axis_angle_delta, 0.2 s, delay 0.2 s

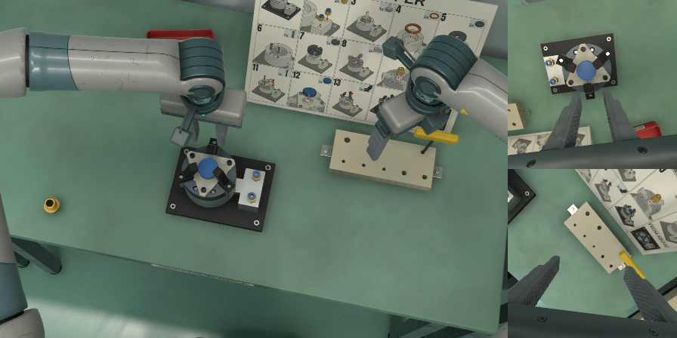R 589 -247 200, 0 1 -100, 59 -80 -1, 105. L 557 85 177, 0 0 -100, 7 100 0, 36. Base. Camera 119 -40 1328, 32 3 -95, 13 -99 1

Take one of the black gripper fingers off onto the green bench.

right position: 3.9 -6.4 -3.5; rotation: 0.00 0.00 -1.00 36.4
left position: 0.0 0.0 0.0; rotation: -0.53 -0.83 -0.17 0.1
base: 0.0 0.0 0.0
